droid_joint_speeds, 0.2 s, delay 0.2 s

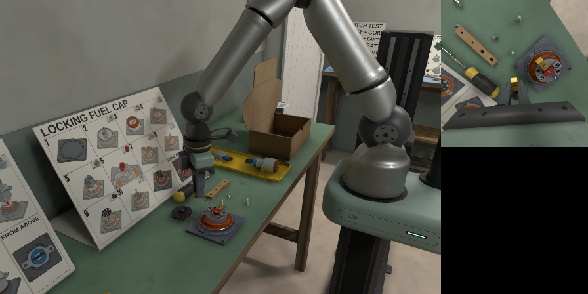R joints 81 30 26 117 -21 37 -1, 268 -387 862, 0 0 -100, 64 77 0, 13. Torso joints 487. Base. Camera 915 37 1327, -80 -44 -40, -49 87 1

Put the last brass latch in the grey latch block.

[-0.30, -0.10, -0.25, 0.05, 0.24, -0.02, 1.17, 1.00, 0.000, 0.000, 0.000, 0.00]
